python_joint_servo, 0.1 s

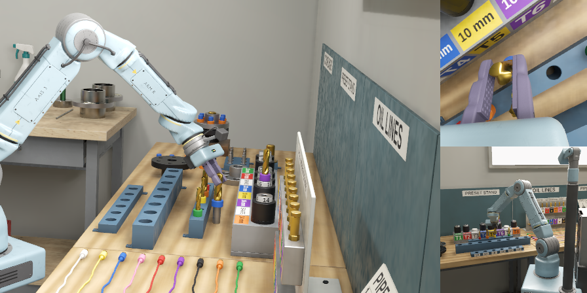R joints 42 30 15 104 -80 47 -89, 498 -377 115, 9 -63 -77, -99 -15 1, 19. Torso joints 470. Base. Camera -975 -1392 563, 81 56 -20, 57 -82 6
arm.servo_j([0.737, 0.520, 0.261, 1.822, -1.404, 0.822, -1.562])
arm.gripper.move(0.019)
torso.move(0.470)
base.move(0.000, 0.000, 0.000)

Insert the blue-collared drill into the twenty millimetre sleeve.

arm.servo_j([0.739, 0.511, 0.265, 1.818, -1.393, 0.828, -1.580])
arm.gripper.move(0.000)
